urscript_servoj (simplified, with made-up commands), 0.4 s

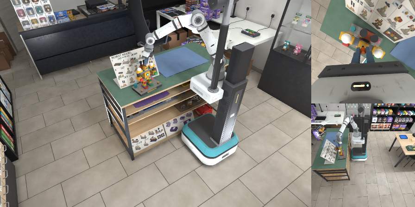R joints -60 25 92 -7 50 26, 375 510 259, 18 14 -97, 62 -79 0, 17. Torso joints 500. Base. Camera -994 1189 1120, 66 -36 -65, -51 -86 -4
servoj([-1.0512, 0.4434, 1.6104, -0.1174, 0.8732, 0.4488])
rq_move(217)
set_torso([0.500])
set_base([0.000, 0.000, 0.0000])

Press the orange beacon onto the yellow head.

servoj([-1.0495, 0.4585, 1.6347, -0.1191, 0.8338, 0.4520])
rq_move(254)
